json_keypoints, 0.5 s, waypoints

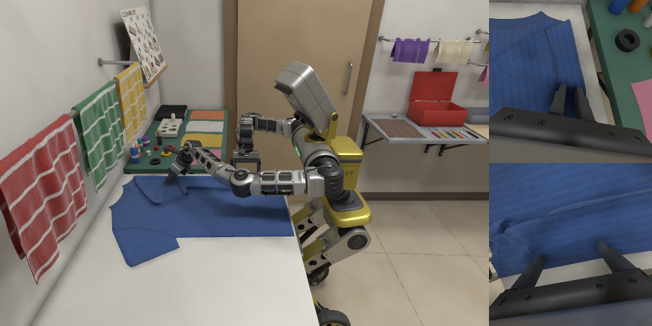R 315 -86 801, 0 23 -97, 100 -2 0, 102. L 647 -87 801, 55 -22 -81, -36 -93 0, 18. Base. Camera 398 1111 1526, -6 -88 -48, -100 5 2
{"right": {"points": [314.3, -113.7, 917.6, 253.8, -84.5, 801.0, 375.7, -87.0, 800.9]}, "left": {"points": [581.5, -60.9, 898.1, 640.5, -104.8, 801.3, 654.5, -69.1, 801.3]}, "base": [0.0, 0.0, 0.000]}

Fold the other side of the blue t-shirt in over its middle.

{"right": {"points": [307.5, -95.5, 948.0, 252.9, -61.0, 833.1, 361.7, -63.2, 832.3]}, "left": {"points": [581.2, -40.3, 934.4, 638.1, -85.5, 836.0, 653.5, -40.8, 835.8]}, "base": [0.0, 0.1, 0.000]}
